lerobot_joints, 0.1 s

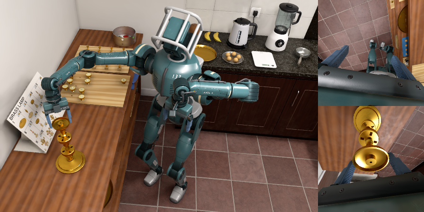R joints 103 37 -95 53 -71 85 136, 627 -285 320, 16 27 -95, -87 50 0, 84. L joints 147 47 -119 105 129 -97 50, 382 228 443, 0 0 -100, 0 -100 0, 110. Torso joints 423. Base. Camera 1208 657 1407, -62 -39 -68, -57 82 4
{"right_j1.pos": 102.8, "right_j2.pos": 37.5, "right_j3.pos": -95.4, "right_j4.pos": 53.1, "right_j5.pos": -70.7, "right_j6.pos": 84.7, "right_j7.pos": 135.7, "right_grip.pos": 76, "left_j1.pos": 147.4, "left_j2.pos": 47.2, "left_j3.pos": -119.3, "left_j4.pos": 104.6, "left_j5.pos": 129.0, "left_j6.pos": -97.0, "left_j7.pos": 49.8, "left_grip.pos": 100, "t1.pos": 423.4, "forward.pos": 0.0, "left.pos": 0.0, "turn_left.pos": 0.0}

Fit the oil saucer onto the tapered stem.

{"right_j1.pos": 102.1, "right_j2.pos": 37.8, "right_j3.pos": -95.4, "right_j4.pos": 53.6, "right_j5.pos": -70.9, "right_j6.pos": 84.0, "right_j7.pos": 135.7, "right_grip.pos": 68, "left_j1.pos": 147.4, "left_j2.pos": 47.2, "left_j3.pos": -119.3, "left_j4.pos": 104.5, "left_j5.pos": 129.0, "left_j6.pos": -97.0, "left_j7.pos": 49.8, "left_grip.pos": 100, "t1.pos": 423.4, "forward.pos": -0.1, "left.pos": 0.1, "turn_left.pos": 0.0}
